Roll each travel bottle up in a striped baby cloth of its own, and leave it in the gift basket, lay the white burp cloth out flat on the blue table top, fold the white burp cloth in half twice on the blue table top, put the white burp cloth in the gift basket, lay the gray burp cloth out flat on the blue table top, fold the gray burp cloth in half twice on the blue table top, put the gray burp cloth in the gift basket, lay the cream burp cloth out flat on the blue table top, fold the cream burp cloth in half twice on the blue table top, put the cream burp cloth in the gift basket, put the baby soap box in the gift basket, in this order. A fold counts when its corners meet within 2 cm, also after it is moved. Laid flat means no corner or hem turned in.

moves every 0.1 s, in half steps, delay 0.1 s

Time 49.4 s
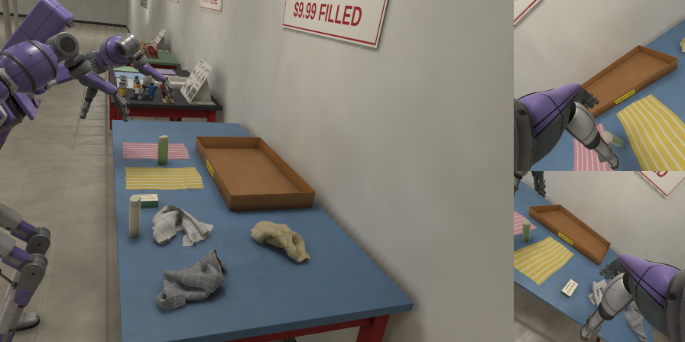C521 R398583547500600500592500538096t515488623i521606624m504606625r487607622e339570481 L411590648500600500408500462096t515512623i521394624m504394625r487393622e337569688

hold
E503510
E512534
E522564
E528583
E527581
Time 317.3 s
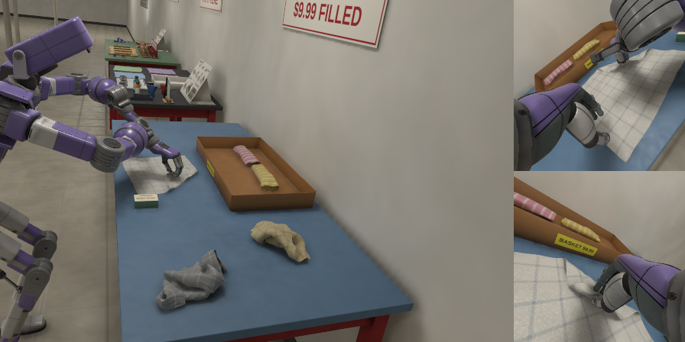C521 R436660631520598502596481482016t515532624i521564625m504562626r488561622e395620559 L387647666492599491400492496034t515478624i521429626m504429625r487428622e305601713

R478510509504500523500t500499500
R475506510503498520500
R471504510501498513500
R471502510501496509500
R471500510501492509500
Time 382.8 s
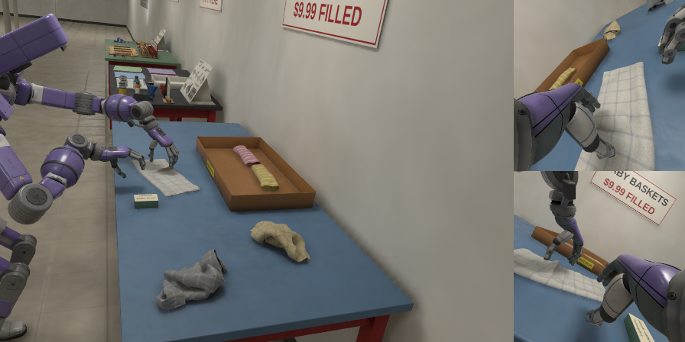C521 R406648602543587523583452527064t515507624i521586625m504586626r487587622e361644512 L419654644501600500405500532076t515498624i521407625m504408625r488407621e327613678

R540500519490524520500 L483500522500516500500t500499500i500501500m500500499r500503500
R538500518491524518500t500497500i500503500m500503500r500503500 L484500520499516502500t500496500i500504500m500501500
R538500518491524518500e526484567 L483498522499516502500t500502499i500500499m500502500r500502500
R539500517493524519500t501497500i500503500m500503500r500503500e526480563 L484500520500514500500t500499500i500501500m500502500r500502500
R537502516493524519500t501497500i500503500m500503500r500503500 L484500520500514500500t500494500i500504500m500504500r500503500
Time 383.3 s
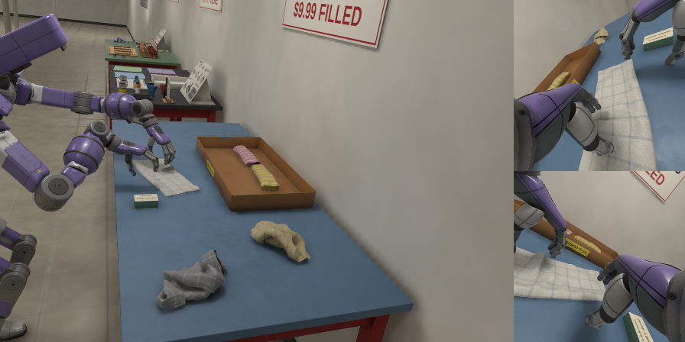C521 R416649607530595508595469511071t515504624i521590625m504590626r487590622e368641531 L415654650500600500411500546068t515494624i521410625m504411625r488411621e323613682

R536502518494524517500t500497500 L484500520500512500500t500499500i500502500m500501500r500502500
R538502518496526518500t500497500i500503500m500503500r500503500 L485500518500512500500t500495500i500504500m500502500r500503500
R541502517497526518500 L486500516500510500500t500501500i500502500m500502500r500502500
R542504518498526516500t500497500i500503500m500503500r500503500 L487500519500508500500t500496500i500503500r500502500
R544508520499526515500t500498500 L488502515t500501500m500502500
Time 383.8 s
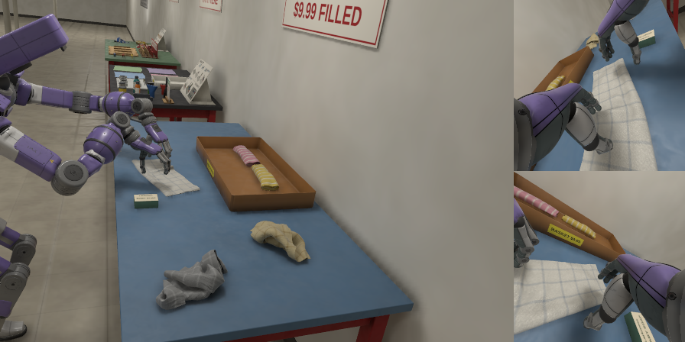C521 R425650610515599500598485492079t515500624i521594626m504594626r487594622e372635548 L411653654501600500416500554060t515490625i521415625m504414625r488414621e320613685

R544512520501526515500 L491506514t500497500i500502500r500502500
R542520524503526516500 L491512512t500501500i500501500m500502500e491498507
R540532525504526512500t500499500m500501500r500501500 L494520511m500502500
R531540520504520508500 L495526507
R523544513502512505500 L496532505
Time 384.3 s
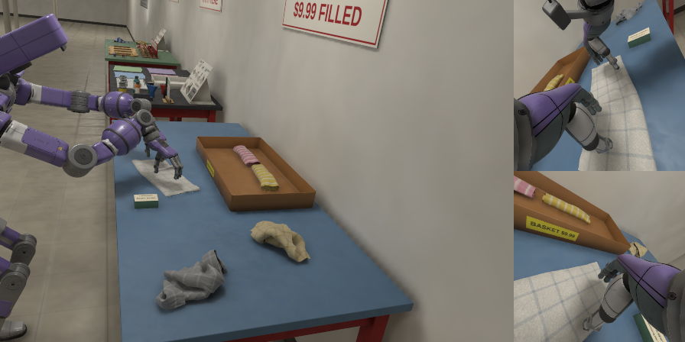C521 R435655617501600499595498469083t515498624i521595626m504596626r487596622e371627563 L409657657500600500416500555057t515489625i521417625m504416625r488416621e318614686

R514538507 L499530502
R507528503 L499526502
L500514500
R503504499
hold
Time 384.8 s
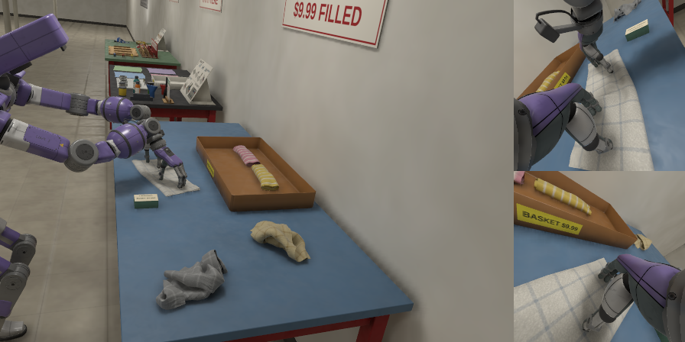C521 R438662618500600500594500466083t515497624i521595626m504596626r487596622e370627565 L409663658500600500416500554058t515489625i521417625m504417625r488416621e317617685

hold
R500500500
R500502500 L500502500
R500504500 L500504500
R500504500 L500506500
R500506500 L500506500
hold
